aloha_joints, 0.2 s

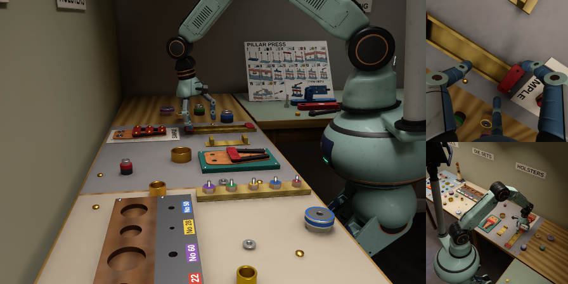R joints 7 40 90 -4 53 -19, 483 -80 44, -19 -5 -98, 95 26 -20, 96, tips 0 -57 147, 48 28 147, -48 28 146. Torso joints 272. Base. Camera 271 1074 379, 13 -93 -33, -99 -13 0
[0.121, 0.692, 1.577, -0.073, 0.920, -0.335, 0.68, 0.000, -0.057, 0.147, 0.048, 0.028, 0.147, -0.048, 0.028, 0.146, 0.272, 0.000, 0.000, 0.000]

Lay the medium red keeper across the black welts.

[0.118, 0.702, 1.574, -0.074, 0.912, -0.332, 0.68, 0.000, -0.057, 0.147, 0.049, 0.028, 0.147, -0.049, 0.028, 0.146, 0.272, 0.000, 0.000, 0.000]
